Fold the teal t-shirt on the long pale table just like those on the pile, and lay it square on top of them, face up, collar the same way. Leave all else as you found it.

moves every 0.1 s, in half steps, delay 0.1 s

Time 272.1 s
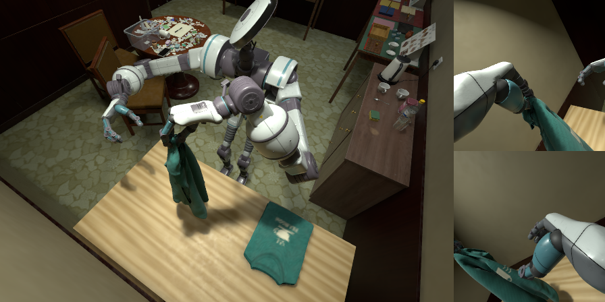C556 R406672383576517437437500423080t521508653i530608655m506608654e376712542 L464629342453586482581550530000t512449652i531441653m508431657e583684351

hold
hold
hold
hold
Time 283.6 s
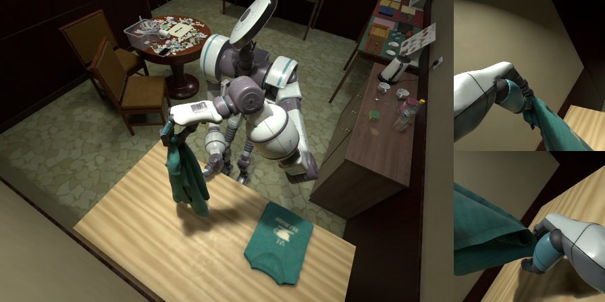C556 R465784361498512401400500502041t522527653i530589655m506590654e485793525 L464629342453586482581550530000t512449652i531441653m508431657e583684351

Rt500496501i500502501m500501501
Rt500503500i500497500m500498500
Rt500499500i500499500m500499500
Rt500501500m500496500
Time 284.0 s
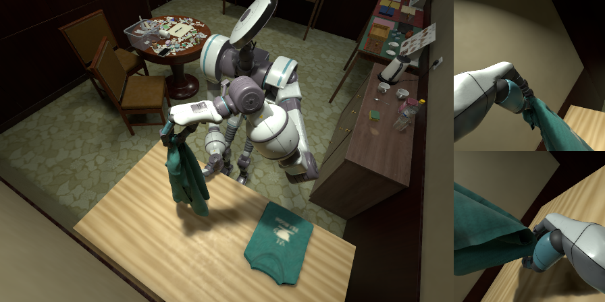C556 R465784361498512401400500502033t522533653i530584654m506588654e485793525 L464629342453586482581550530000t512449652i531441653m508431657e583684351

Rm500501501
Rt500505500i500498500m500499500
Rt500501500i500498500m500498500
Rt500502500i500497500m500495500
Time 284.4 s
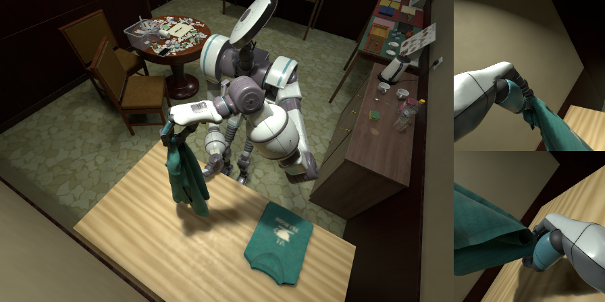C556 R465784361498512401400500502029t522535653i530582654m506586654e485793525 L464629342453586482581550530000t512449652i531441653m508431657e583684351

hold
Ri501500500m500501500
Rt500508498i500495499m500499499
Rt500500501i500500501m500498500
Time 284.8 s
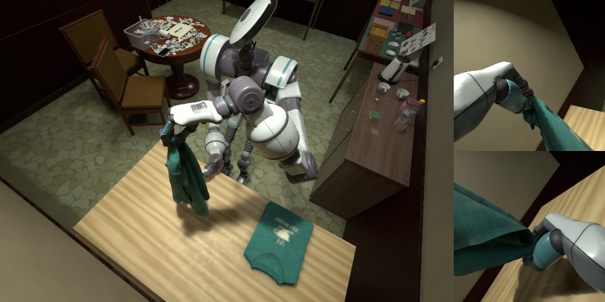C556 R465784361498512401400500502024t522536653i530580654m506582654e485793525 L464629342453586482581550530000t512449652i531441653m508431657e583684351

Rt500503499i500497499
Rt501509498i500494498m500495499
Rt502517495i500488496m500493498
Rt502522492i499485495m500491497
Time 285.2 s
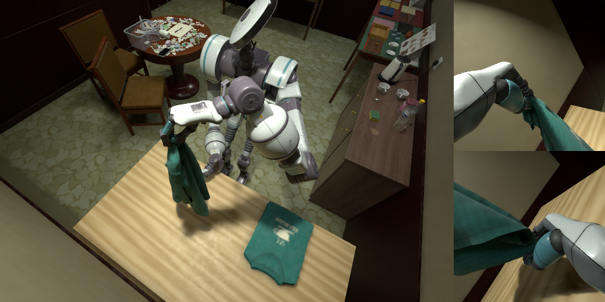C556 R465784361498512401400500502018t522540652i530577654m506580654e485793525 L464629342453586482581550530000t512449652i531441653m508431657e583684351

Rt502522491i499485495m500491497
Rt503523490i499484494m500492497
Rt504524489i500482493m500494498
Rt504525489i500480492m501494498
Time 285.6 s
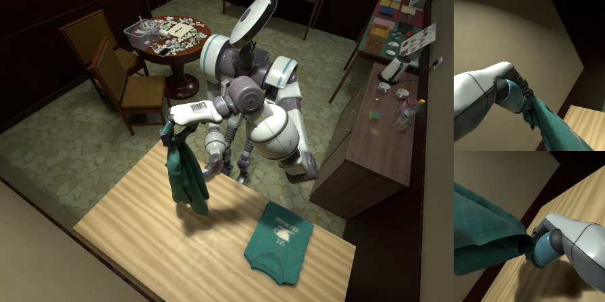C556 R465784361498512401400500502000t522552649i529571652m506570651e485793525 L464629342453586482581550530000t512449652i531441653m508431657e583684351

Rt504525488m501494498
Rt504526488i500478491m501494498
Ri500477491m500493498
Rt504526488
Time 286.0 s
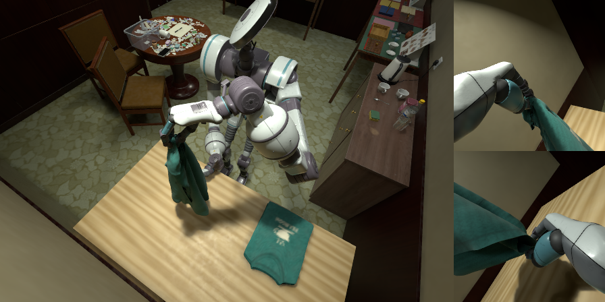C556 R465784361498512401400500502000t522553649i530571653m506568651e485793525 L464629342453586482581550530000t512449652i531441653m508431657e583684351

Rt504526488m500492498
Rt505527487i498477490m500492497
Rt505528487
Rm501491496
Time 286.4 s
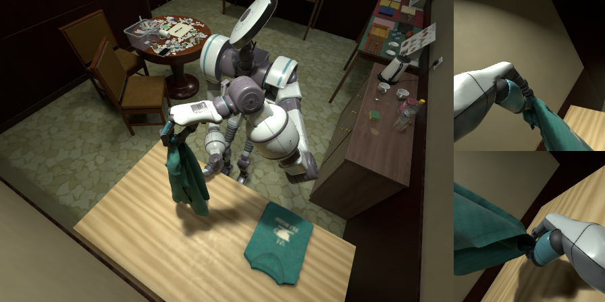C556 R465784361498512401400500502000t520553650i530570654m506567652e485793525 L464629342453586482581550530000t512449652i531441653m508431657e583684351

Ri501475489
Rt507529486
hold
hold
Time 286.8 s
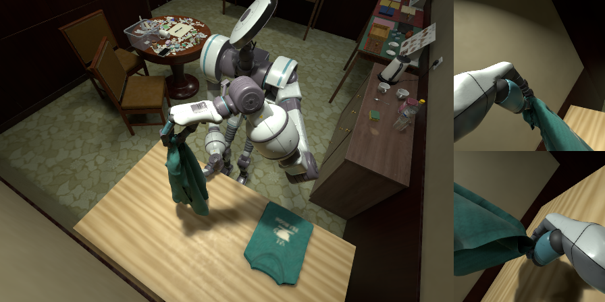C556 R465784361498512401400500502000t519553650i527570654m506567653e485793525 L464629342453586482581550530000t512449652i531441653m508431657e583684351

hold
hold
hold
hold
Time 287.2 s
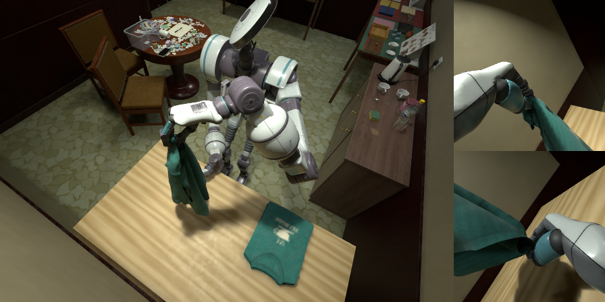C556 R465784361498512401400500502000t518553650i527570654m506568653e485793525 L464629342453586482581550530000t512449652i531441653m508431657e583684351

hold
hold
hold
hold
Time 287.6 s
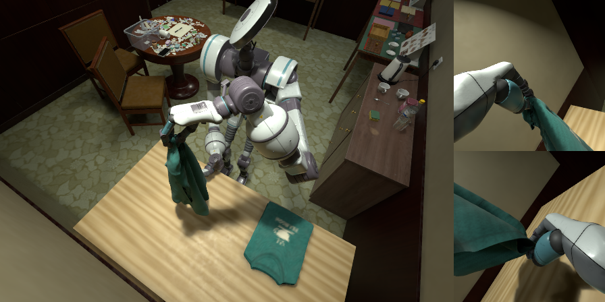C556 R465784361498512401400500502000t518553650i527570654m506568653e485793525 L464629342453586482581550530000t512449652i531441653m508431657e583684351

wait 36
R498500501
R494496502501500502500 L504502499
R488494503502500506500 L509504496
R482490505501498509500 L514506493
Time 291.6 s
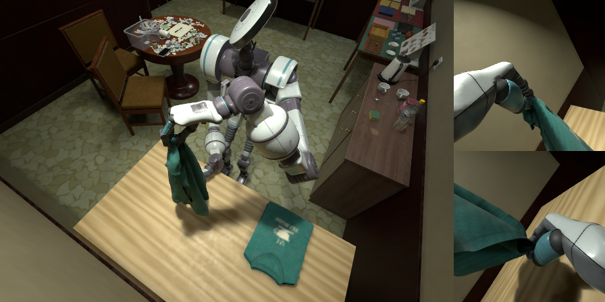C556 R465784361498512401400500502000t518553650i527570654m506568653e485793526 L465629342453586482581550530000t512449652i531441653m508431657e583684351

R476488507502498511500e467498508 L516506492
R471484507502498511500e462498509 L518508490
R468482510502498513500 L519510489
R463482510503498515500 L523514487
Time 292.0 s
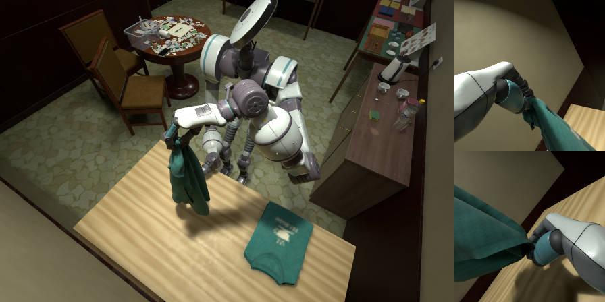C556 R460782362498514401400493501000t518553650i527570654m506568653e480792527 L468630340453586482581551530000t512449652i531441653m508431657e586685352

R459478511504496519500 L527514486500502500500
R455472512505496521500 L530516484
R454472514505496521500e439490517 L531520481e538516506
R451468514503496522500e434486516 L531522481
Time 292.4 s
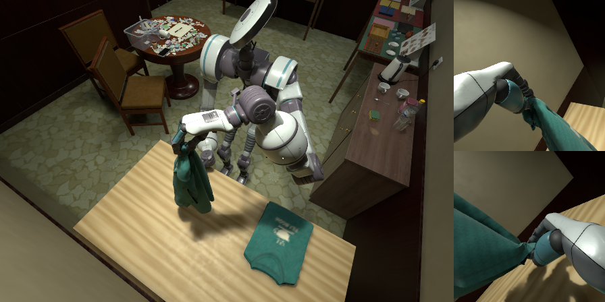C556 R452778364499516401402481498000t518553650i527570654m506568653e471791530 L473633337453586482581551530000t512449652i531441653m508431657e591689352

R447464514504496527500 L535524481500502500500
R444458514505496528500 L536526482
R442456515506494530500 L537530480
R443452512506494530500e416472519 L535530481501502502500
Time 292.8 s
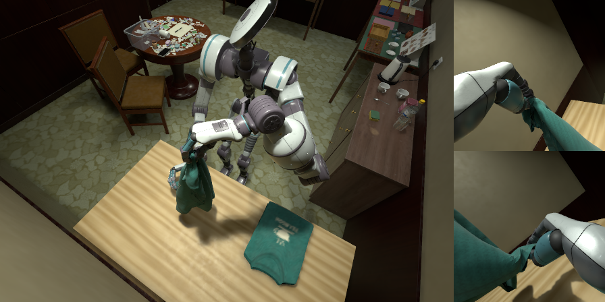C556 R442771367498519402407464494000t518553650i527570654m506568653e458788533 L479638334452586482581551529000t512449652i531441653m508431657e599693354

R443452512506494530500e414468515 L534532482
R446448510504494531500e417466513 L529536483
R451448509505494533500e420464514 L528534484
R452446508504494531500e421460512 L524536486500502500500
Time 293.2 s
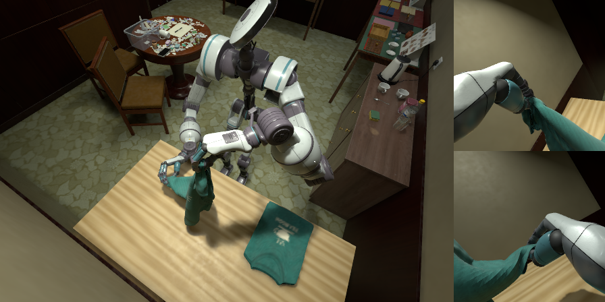C556 R431761369498523403417446489000t519553650i527570654m506568653e441782537 L486645330451586483581552528000t512449652i531441653m508431657e607698357

R454442507506494530500 L522536490
R456442506505492528500 L516538492
R457438505503492529500 L513538494498502501500
R457438505503490529500e419442512 L509542496
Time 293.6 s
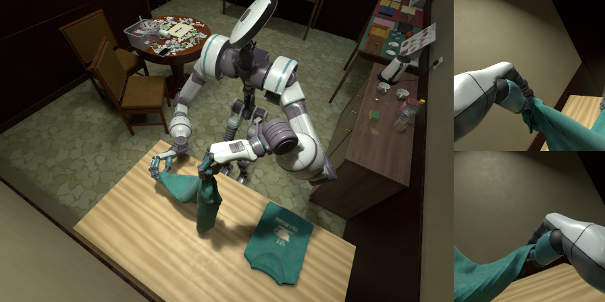C556 R422750371497526403430430483000t519553650i527570654m506568653e425774539 L490652327451585483581552528000t512449652i531441653m508431657e613703360

R457434505503490529500 L509542496499502503500
R456430506504490531500 L509544496
R459432504506490530500 L508548497501502502500
R461426503505490528500e425426507 L508548497
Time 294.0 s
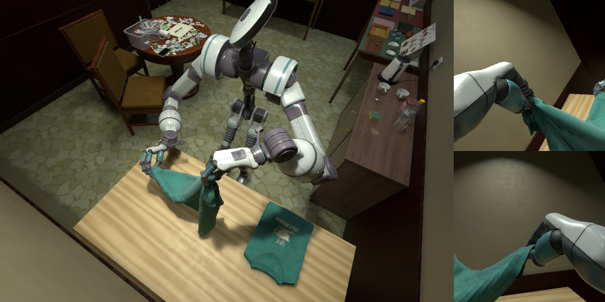C556 R413737372498528404448418477000t519553650i527570654m506568653e410762541 L492660327449584483580554527000t512449652i531441653m508431657e618710363

R462426501503490529500e428424505 L508550497498502501500
R465426502503492529500 L508552497499502503500
R467424501503492529500 L508552497
R473422499503490529500 L507552500499502503500
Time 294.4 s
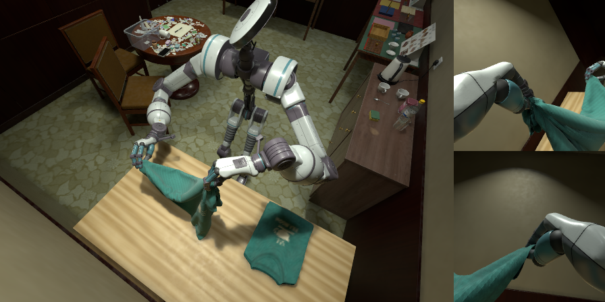C556 R406723372498531405467410472000t519553650i527570654m506568653e396747542 L493671326448584483580555525000t512449652i531441653m508431657e623716367

R476424497503490529500e447420500 L507552500
R479426495505490528500e447416497 L506556501498502501500
R483422492505490528500 L506552498
R489426491507492529500 L504556499501502502500
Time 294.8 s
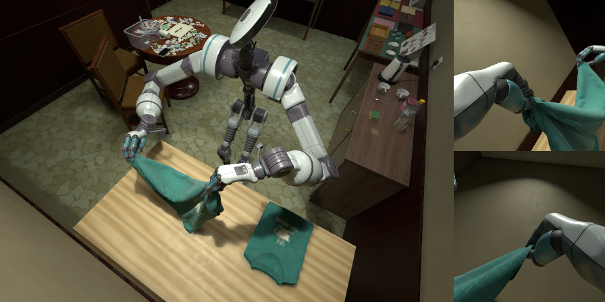C556 R401707371498532405488406468000t519553650i527570654m506568653e385732542 L495681326446583483579556524000t512449652i531441653m508431657e627722372

R493426490509492528500 L504550499501502502500
R496432491510494525500 L504544499499502503500
R497442492509496520500 L503538501498502501500
R499448491510496518500 L503534501
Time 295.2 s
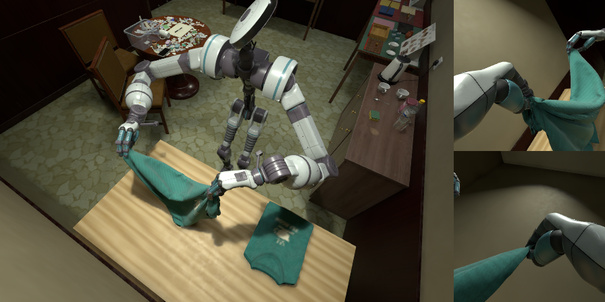C556 R399693369496537407507407463000t519553650i527570654m506568653e376714540 L495691326445582484579557523000t512449652i531441653m508431657e631727377

R499452491508496516500 L501528502500502500500
R499456491507496514500 L501528502501502502500
R502458492507496514500 L501526502
R502456492507498514500 L501524502
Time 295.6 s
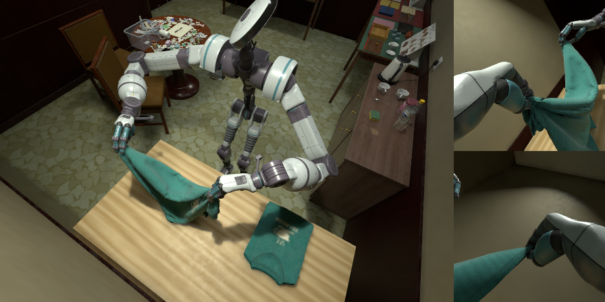C556 R399684367494541409519411458000t519553650i527570654m506567653e371698538 L496697326444582484578558522000t512449652i531441653m508431657e633730379

R502458492507498514500 L501522502498500501500
R503462493506498513500 L499520503
R503464493506496513500 L497522502498502501500
R504462492506496513500 L497520502
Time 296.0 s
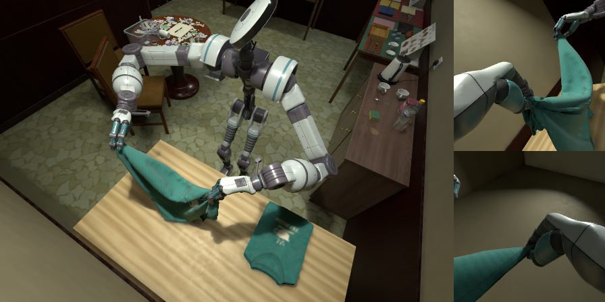C556 R400676365491545411528415455000t519553650i527570654m506567653e369685536 L496702326444581484578559522000t512449652i531441653m508431657e634732382

R503462491506498513500 L497522502
R504462492508498512500 L498520504501500502500
R504464492509498513500 L496522505
R505462494507496514500 L496520505
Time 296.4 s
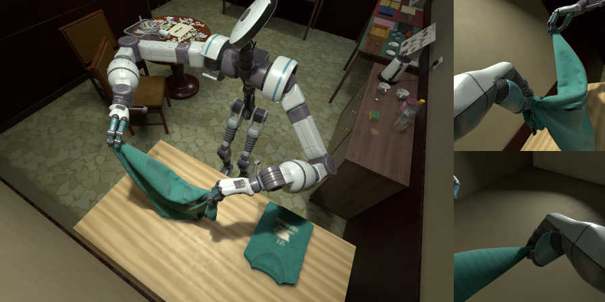C556 R400669364489547413536420452000t519553650i527570654m506567653e368672534 L495706327443581485578559521000t512449652i531441653m508431657e634734383

R507462493506496513500 L496520505498502501500
R506462491506498513500 L493522505
R506460491507498514500 L492522506
R506460491507498514500 L492522506
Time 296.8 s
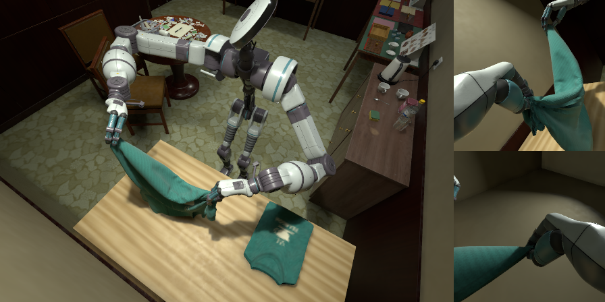C556 R401661362486550414544426450000t519553650i527570654m506567653e369658532 L494711328442580485577560520000t512449652i531441653m508431657e634737385

R509458492509498513500 L493522507
R509456492510498515500 L490526510498502501500
R512450492510496518500 L488526511499502503500
R513446491511496519500 L485530510
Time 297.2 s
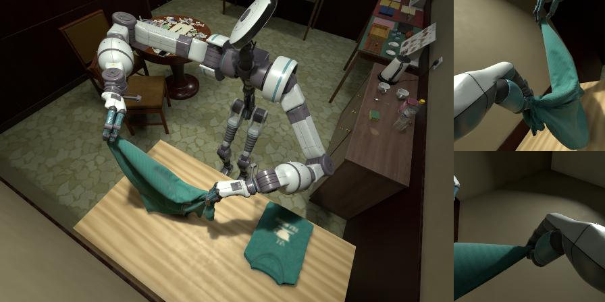C556 R403653360483552417552433447000t519553650i527570654m506567653e372640530 L492715329442580485577560520000t512449652i531441653m508431657e634739387

R515442490511496519500 L483532511
R513440491511496519500 L482532512498502501500
R511456495510498515500 L488524511
R508470497510498510500 L490516507
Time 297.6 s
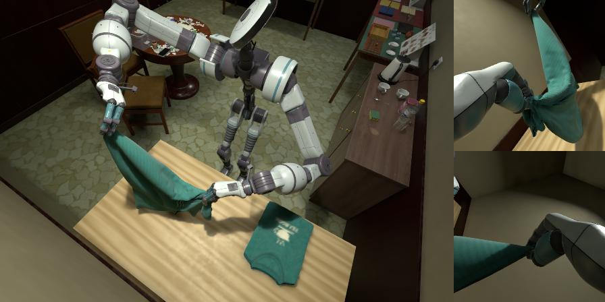C556 R405643359478555419562444445000t519553650i527570654m506567653e381618528 L489721331441579485577561519000t512449652i531441653m508431657e633743389

R505480497507500507500 L492510506
R505480497505500507500e524462493 L492510506
R508480497505498507500e517476493 L492510506
R508478497505496507500e511484495 L493510505
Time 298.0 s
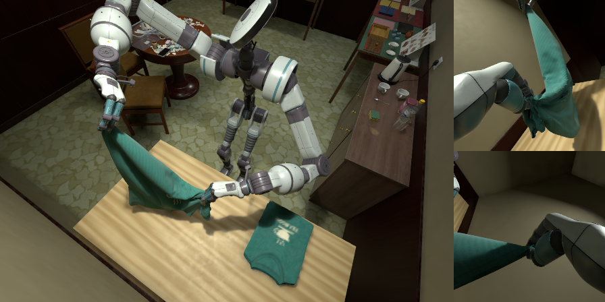C556 R406638358476557422566450443000t519553650i527570654m506567653e388606527 L487724332440579485577562519000t512449652i531441653m508431657e632745390

R507478495505498507500e507488493 L492514506501502502500
R512462492508498512500e511482488 L487518509
R518450490513496515500e518474480 L480530516
R519444489515496519500e522472475 L476534519498500501500
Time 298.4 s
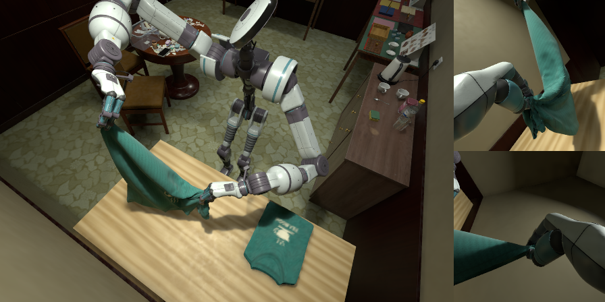C556 R408633357474559423570457443000t519553650i527570654m506567653e390603525 L485727334440578486576562518000t512449652i531441653m508431657e631746391

R521444488512496518500e519476475 L477530516
R519450489511496517500e516480474 L480526514499502503500
R518452490510496515500e514484474 L480522514
R514460493509498513500e508492473 L482522512
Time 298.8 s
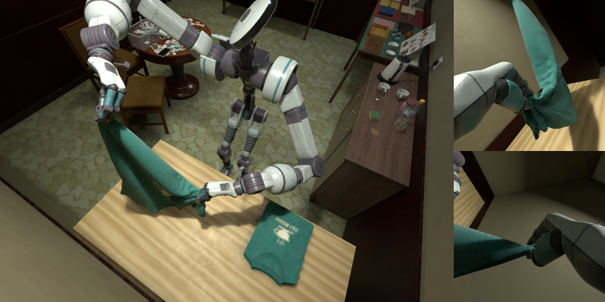C556 R412622355469562428576471442000t519553650i527570654m506567653e394598520 L480733337439578485576563518000t512449652i531441653m508431657e628750393

R513466491509498513500e504498473 L482522512
R512468492507498510500e503496476 L485516510498500501500
R513472494506498508500e504496478 L488512508
R509478496505498507500e503498483 L490510507
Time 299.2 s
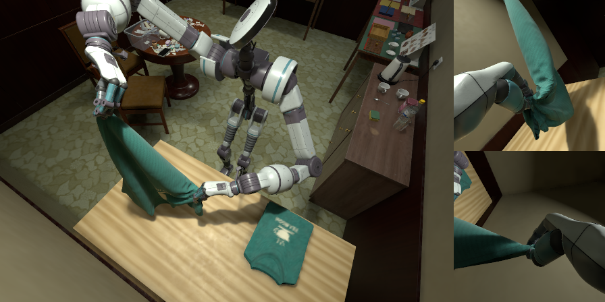C556 R414615353464563431579481442000t519553650i527570654m506567653e395597515 L477737339438577486575563517000t512449652i531441653m508431657e626753395

R508484497505498507500e502500484 L493510507
R503488498e500500490 L495504503
hold
hold
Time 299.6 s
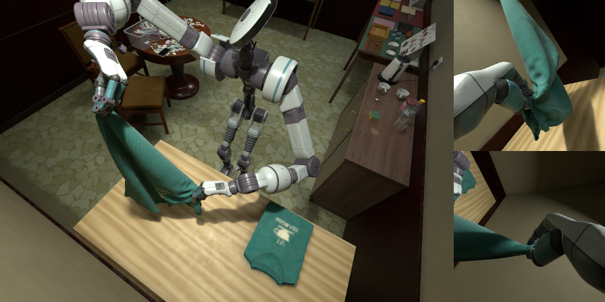C556 R416611353463564432581487443000t519553650i527570654m506567653e395597513 L475738340438577485575564517000t512449652i531441653m508431657e625754395

hold
hold
hold
hold
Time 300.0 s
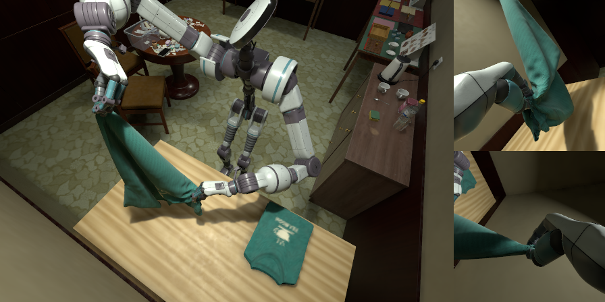C556 R416611353463564433581486443000t519553650i527570654m506567653e395597512 L475739340438577486575564517000t512449652i531441653m508431657e625755395

hold
hold
hold
hold
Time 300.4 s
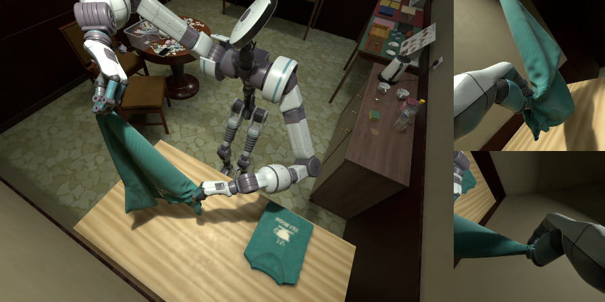C556 R416612353463564433581486443000t519553650i527570654m506567653e395597512 L475739340438577486575564517000t512449652i531441653m508431657e625755395

hold
hold
hold
hold
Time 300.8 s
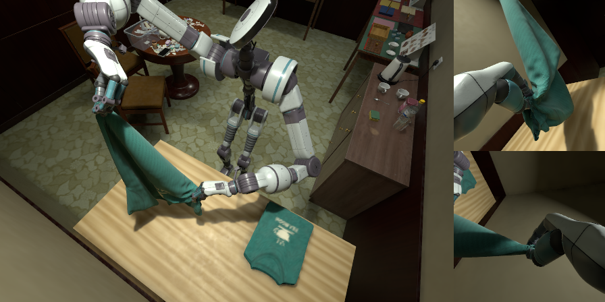C556 R416611353463564433581486443000t519553650i527570654m506567653e395597512 L475739340438577486575564517000t512449652i531441653m508431657e625755395

hold
hold
hold
Lt514462483i498519490m499517491
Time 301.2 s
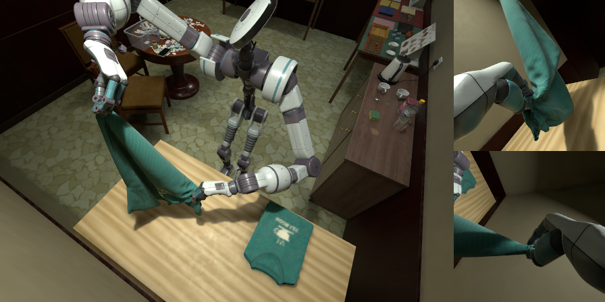C556 R416611353463564433581486443000t519553650i527570654m506567653e395597513 L475739340438577486575564517000t512449652i531441653m508431657e625755395

Lt512476490i499508495m499508494
Lt510504499i499485501m499490498
Lt510524501i500475502m500480498
Lt510529502i499470502m500480499
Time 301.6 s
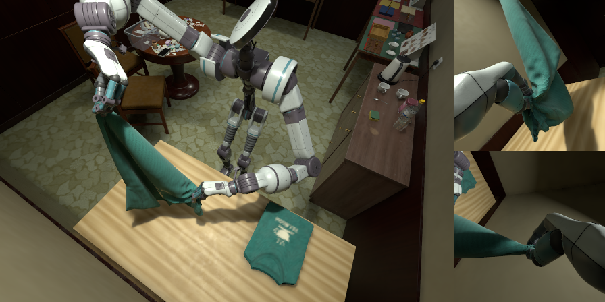C556 R416611353463564433581486443000t519553650i527570654m506567653e395597513 L475739340438577486575564517000t512448651i531438653m506429655e625755395

Lt505527502i499476500m500484500
Lt501510501i500490500m500494500
Lt500501500i500498500m500499500
Li500502500
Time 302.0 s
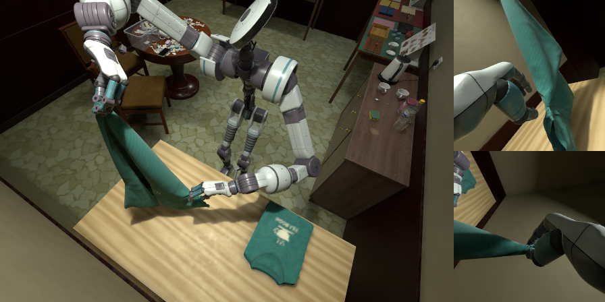C556 R416611353463564433581486443000t519553650i527570654m506567653e395597512 L475739340438577486575564517050t522477653i530407654m506408654e625755395

L506494501501502502500t499502500i500498500m500498500
L514488500t499506500i500494500m500494500
L525478498499504503500t500510500i500491500m500490500
L533474499499506503500t500509500i500491500m500490500
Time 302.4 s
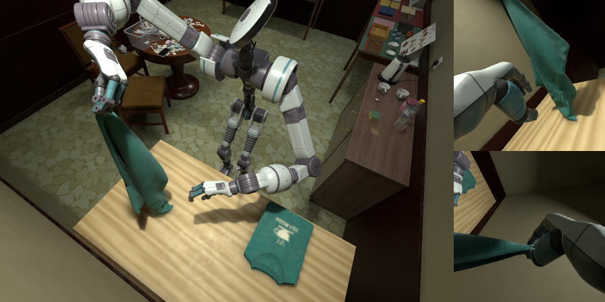C556 R415612353463564432581486443000t519553650i527570654m506567653e395597513 L476738340437577486575564517051t521478653i530406655m506406654e626754395

L542470498499506503500m500494500
L547470497499508503500t500499500i500501500m500501500
L548478496501508504500t500501500i500499500m500499500
L550486495499508506500t500505500i500495500m500496500
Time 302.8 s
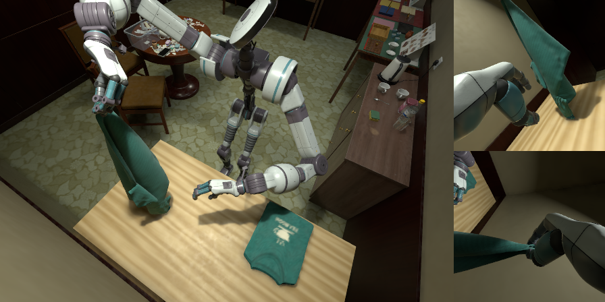C556 R416612353463564432581486443000t519553650i527570654m506567653e395597513 L484732340435575488574566513068t521486653i530398655m506398654e633749395

L553496496501508504500t500509500i500491500m500491500
L554498494499510506500t500508500
L554500494502510506500i500496500
L554504497502510506500
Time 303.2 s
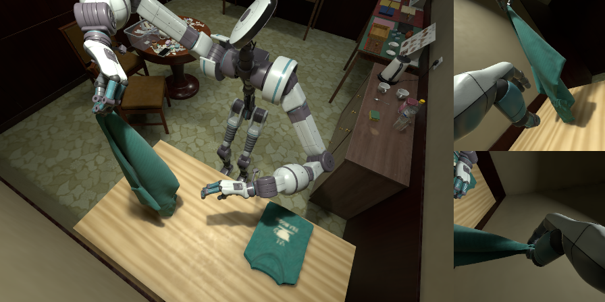C556 R416612353463564432581486443000t519553650i527570654m506567653e395597513 L494730339432573491572568509081t521492653i530391655m506391654e641746398

L555502496501510504500
L557504495499510506500
L558504492499510506500
L556506493501510504500
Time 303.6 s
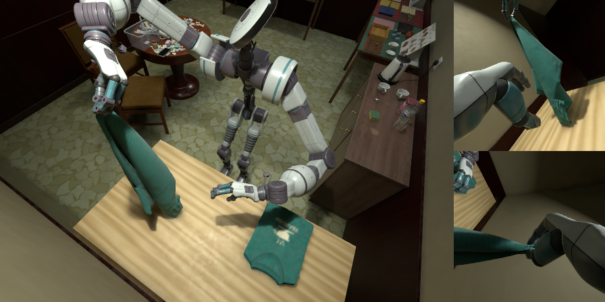C556 R416611353463564432581486443000t519553650i527570654m506567653e395597513 L505730338429570496570571504084t521494653i530390655m506390654e646748404

L553504493501510504500
L547504495502508503500
L537506497501506502500
L525504498501504502500
